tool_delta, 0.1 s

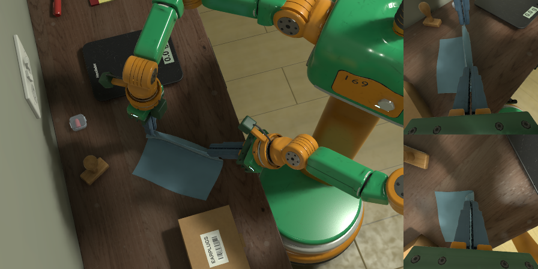R -102 1120 530, 1 100 -2, 47 1 88, 2. L 38 1119 477, -68 67 30, 40 1 91, 2. Camera 1192, 1 91 42, 100 -1 0

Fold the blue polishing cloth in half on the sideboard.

R496477508500501500498 L493478504500500500498
